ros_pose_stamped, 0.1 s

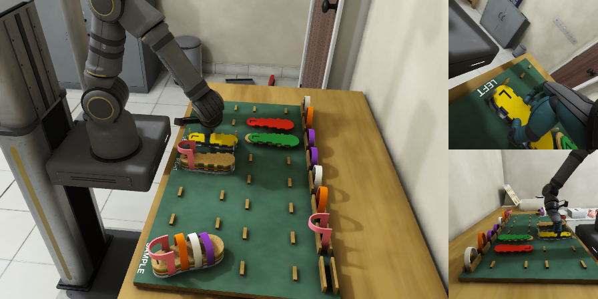R 319 61 29, -2 5 -100, 0 100 5, 22, tips 14 15 91, 14 62 92, 5 38 55. Base. Camera 448 -790 650, -8 79 -61, 99 10 1
pose: {position: {x: 0.3193, y: 0.0614, z: 0.0290}, orientation: {x: 0.003, y: -1.000, z: -0.023, w: 0.012}}
gripper: {position: 0.0219}
thumb: {thumb_x: 0.0137, thumb_y: 0.0153, thumb_z: 0.0910}
index: {index_x: 0.0140, index_y: 0.0619, index_z: 0.0918}
middle: {middle_x: 0.0052, middle_y: 0.0376, middle_z: 0.0551}
base: {forward: 0.0000, left: 0.0000, turn_left: 0.000}

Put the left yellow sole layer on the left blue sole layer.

pose: {position: {x: 0.3194, y: 0.0614, z: 0.0288}, orientation: {x: 0.002, y: -1.000, z: -0.023, w: 0.012}}
gripper: {position: 0.0243}
thumb: {thumb_x: 0.0129, thumb_y: 0.0132, thumb_z: 0.0911}
index: {index_x: 0.0139, index_y: 0.0639, index_z: 0.0918}
middle: {middle_x: 0.0052, middle_y: 0.0371, middle_z: 0.0555}
base: {forward: 0.0000, left: -0.0001, turn_left: 0.000}
